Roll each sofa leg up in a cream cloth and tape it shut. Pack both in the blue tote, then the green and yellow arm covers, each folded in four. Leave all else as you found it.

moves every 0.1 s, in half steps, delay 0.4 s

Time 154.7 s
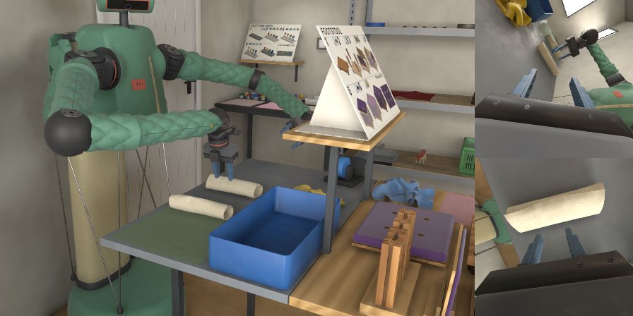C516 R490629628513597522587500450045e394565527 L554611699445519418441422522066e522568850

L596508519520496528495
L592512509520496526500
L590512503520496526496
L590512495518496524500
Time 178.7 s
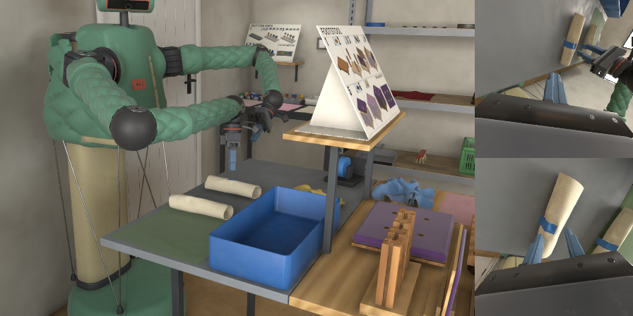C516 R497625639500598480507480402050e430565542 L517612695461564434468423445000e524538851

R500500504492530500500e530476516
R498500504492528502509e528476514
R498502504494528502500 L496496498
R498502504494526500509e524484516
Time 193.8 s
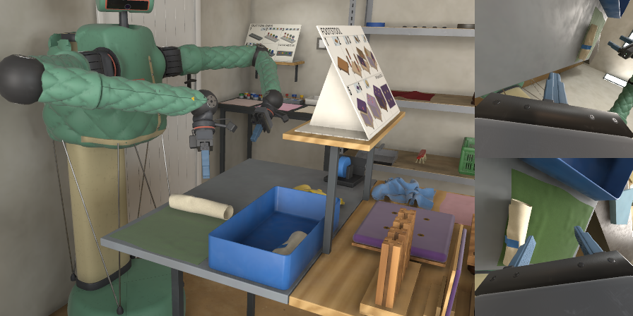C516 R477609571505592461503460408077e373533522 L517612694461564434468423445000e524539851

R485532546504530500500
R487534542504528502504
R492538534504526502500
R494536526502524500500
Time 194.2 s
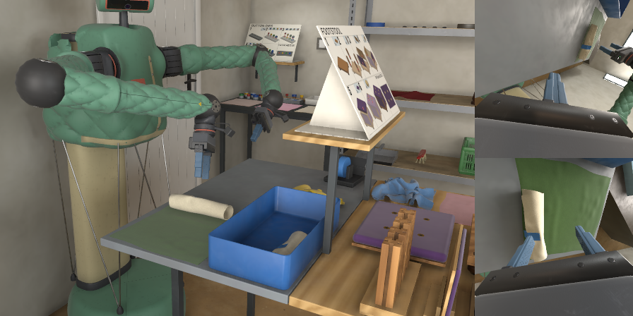C516 R473615584494593463480463409081e384535523 L517612694461564434468423445000e524538851

R496522514502514500500
hold
hold
hold
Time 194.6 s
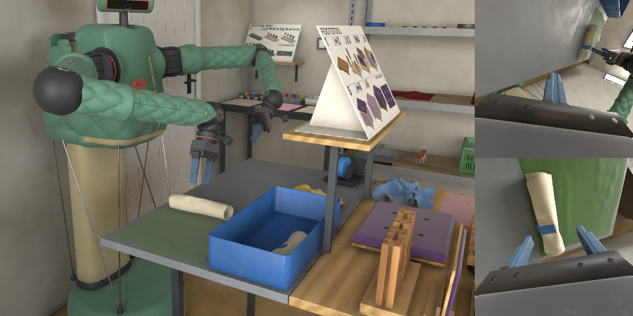C516 R471623593486594468461465415085e392540525 L517612695461564434468423445000e524539851

hold
R496508498500498500500
R494518494
R492526492500498500500
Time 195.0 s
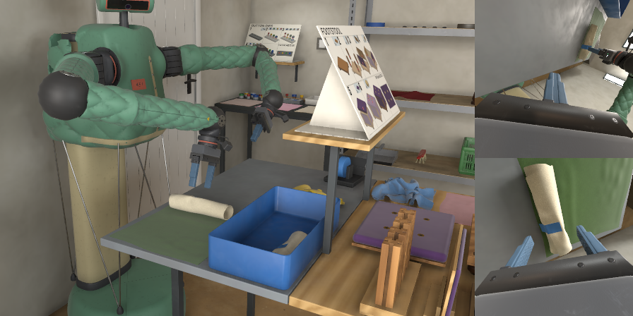C516 R471626595484594470456466417085e394542525 L517612694461564434468423445000e524539851

R492528490500496498500
R492530490e498514500
R492532490500496500500e502508500
R494528494e504510500
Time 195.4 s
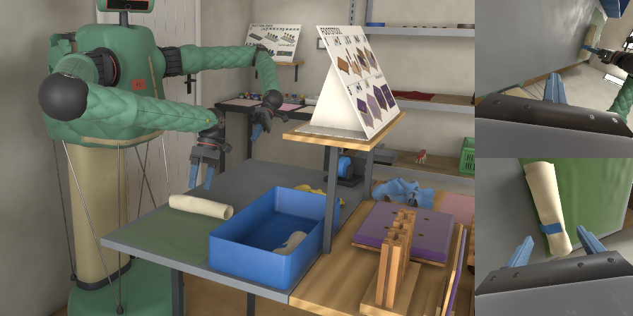C516 R471628595484594469457466417085e393543525 L517612695461564434468423445000e524539851

R496522494500498500489
R496514496
R496504496500498498480
R494502496
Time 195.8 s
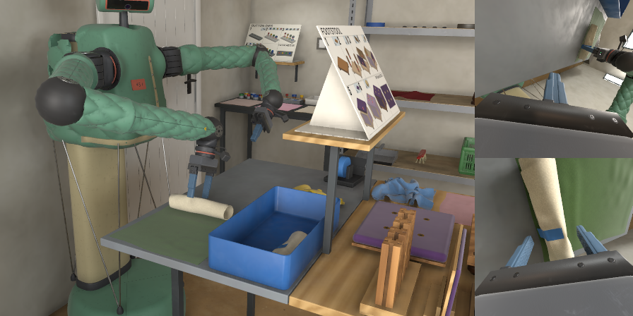C516 R469635593485594469459466416085e392545525 L517612695461564434468423445000e524538851

R494502498500500500489
R496504498
R496504496500500500490
hold
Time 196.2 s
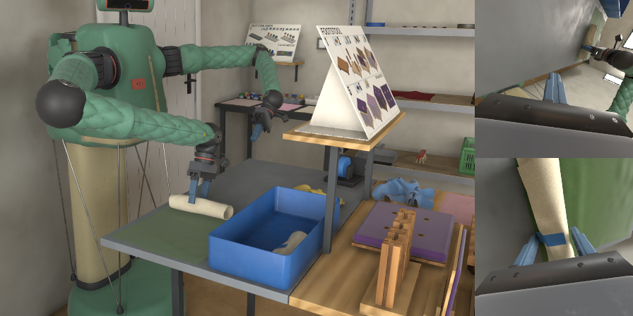C516 R469639592486594469460466415062e391547525 L517612694461564434468423445000e524538851

R496500500
R498502500500500500490
R498500500500500500490
R496500500500500500490
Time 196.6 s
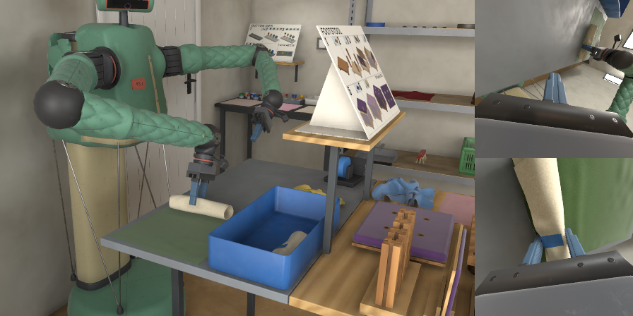C516 R469640591486594469460466415042e391547525 L517612694461564434468423445000e524538851

hold
hold
hold
hold
hold
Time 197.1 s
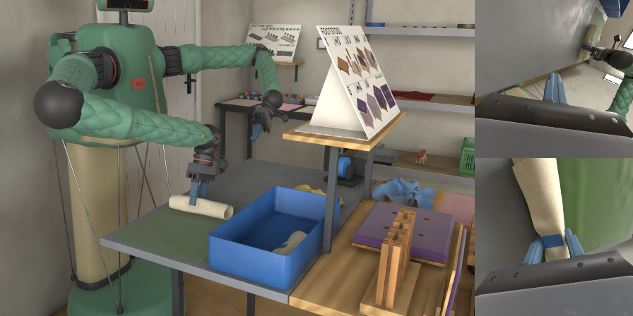C516 R468640591486594469460466415041e391547525 L517612695461564434468423445000e524538851

hold
R498492498
R498482498
R498474500
R496472500
R498472500
R498474500
R498484500
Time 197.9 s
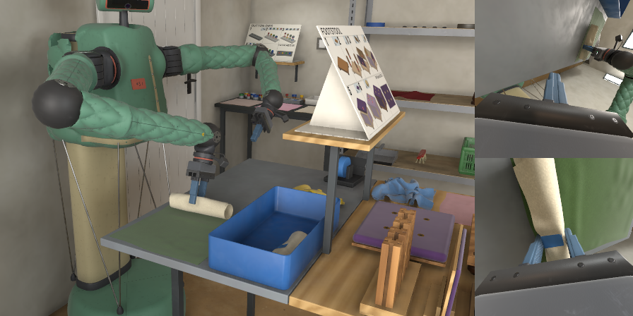C516 R468638591485594469460466415041e390547524 L517612694461564434468423445000e524538851

hold
hold
R496482496500498500500
R494466490500492500500e490478496
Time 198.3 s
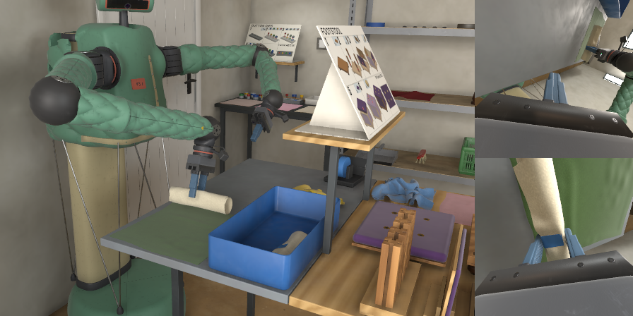C516 R468633591486594469460466415041e389545524 L517612695461564434468423445000e524538851

R492456484502484500500
R492454480502478500500
R492454474502474500500
R492458468502472500500
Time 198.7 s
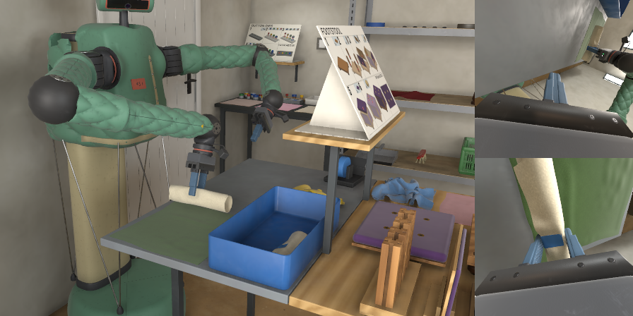C516 R468630590486594469461466415041e388544524 L517612694461564434468423445000e524538851

R495458460502470500500
R497460454500470502500
R497462448500468502500
R499466444502466500500e444484499
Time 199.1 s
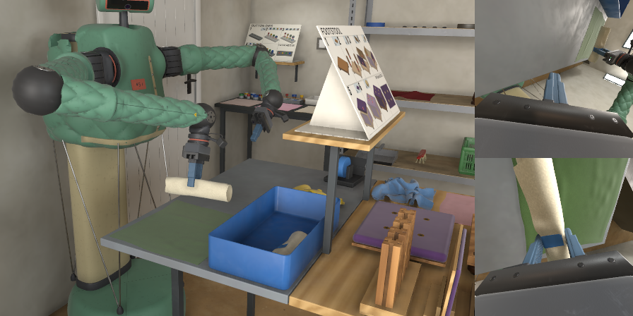C516 R467621585491594468477467408041e380539523 L516612695461564434468423445000e524539851

R503472442502466500500
R507474438502466500500
R509478438502464500500
R513480436502464500500
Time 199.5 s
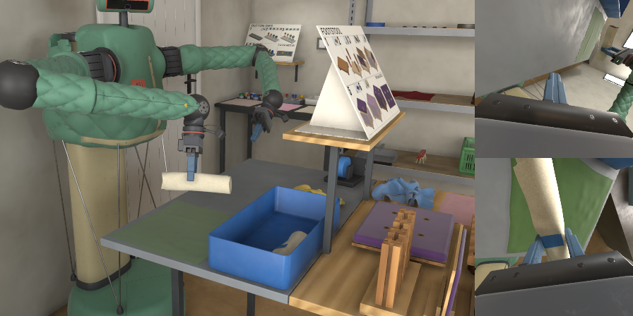C516 R466613575498595468500468405041e368535522 L517612694461564434468423445000e524539851

R519484438502464500500
R523484436502464500500
R527488440502464500500
R531490442502464500500e500494500
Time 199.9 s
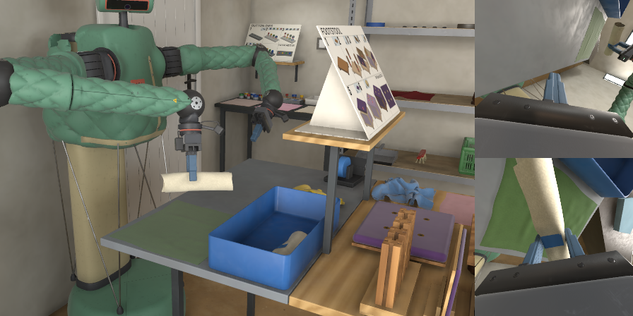C516 R468609563505595470522470407041e355534522 L516612694461564434468423445000e524539851

R533492446502464500500
R537492450502464500500
R539496458502468500500
R543494459500468500500
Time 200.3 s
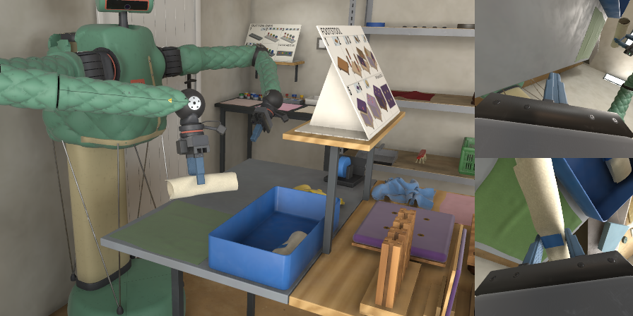C516 R474607548512596475549473417041e348535523 L516612694461564434468423444000e524539851

R540496463500470500500
R540496467502470500500e536496496
R538498474502472500500e542490499
R538498476500476500500e544492499
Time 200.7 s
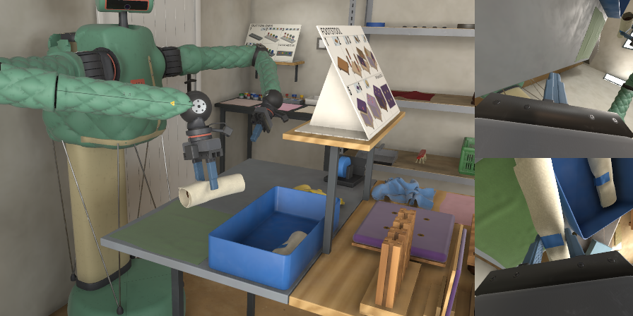C516 R483606537517597481569474432041e349534523 L516612694461564434468423444000e524539851

R536498478500482500500
R532494484502490498500
R516498490500496498500
hold
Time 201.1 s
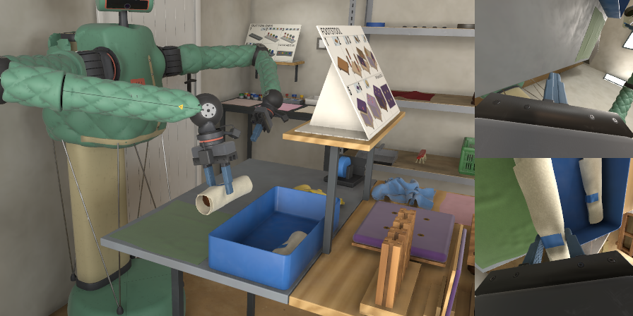C516 R492607529520597486582476449041e355532522 L516612694461564434468423444000e524538851

hold
hold
hold
hold
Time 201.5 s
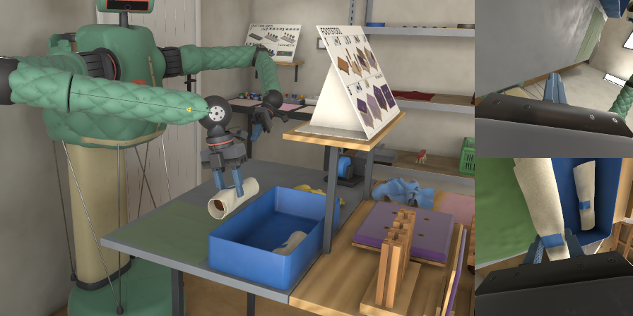C516 R498607526522597488586475455041e360533522 L517612694461564434468423444000e524539851

R500496502
hold
hold
hold
R516500494496500494500
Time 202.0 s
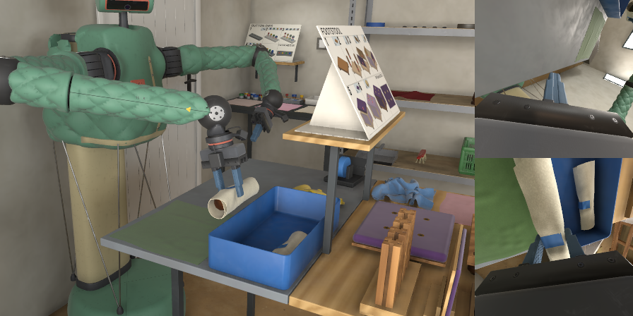C516 R497606526522597488586475455041e360533522 L516612694461564434468423444000e524539851

R532504484494500486500
R540514481492500484500
R542524479492500484500
R538530480492500488500
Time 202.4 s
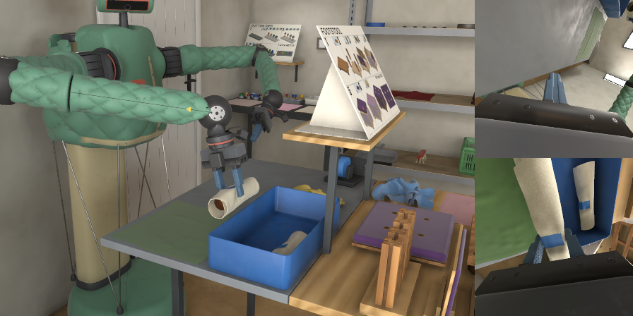C516 R498606526522597488585475455041e360533522 L516612694461564434468423444000e524539851

R532538482e546508501
R528542486500500500500
R524542488504500504500
R522546490504500508500
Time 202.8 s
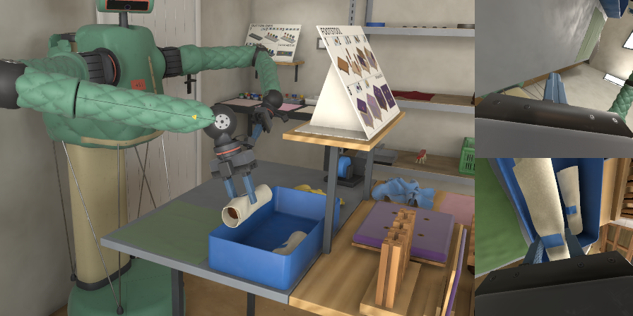C516 R507611521533593483582463456041e364535522 L517612694461564434468423444000e524539851

R518542490504500510500
R514542492506500512500
R512538492506500512500
R510536496506500510500e556514507
